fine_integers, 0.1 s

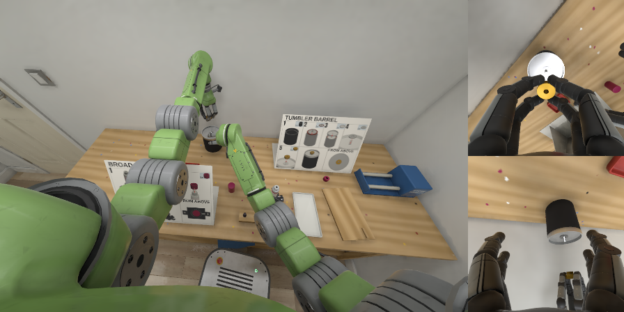R 625 182 179, 60 29 -75, -38 92 5, 126, tips 18 -74 147, 18 74 147, -18 74 147, -18 -74 147. L 707 282 233, 0 0 -100, -63 -78 0, 3, tips 19 10 146, 18 -10 146, -18 -10 146, -18 11 146. Base. Camera 107 18 757, 58 13 -80, 22 -98 0
62496,18250,17884,-4563,23837,2350,12610,1843,-7390,14664,1842,7369,14672,-1842,7370,14671,-1842,-7374,14670,70662,28183,23294,29599,-10432,21,328,1898,951,14586,1842,-976,14622,-1842,-993,14622,-1842,1067,14614,0,0,0

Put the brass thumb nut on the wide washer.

64636,23302,17628,-5505,22040,2828,12610,1842,-7381,14669,1842,7362,14675,-1843,7362,14675,-1842,-7362,14675,70692,28172,23282,29597,-10434,27,203,1797,952,14595,1842,-804,14555,-1842,-869,14601,-1842,937,14589,10,-11,0
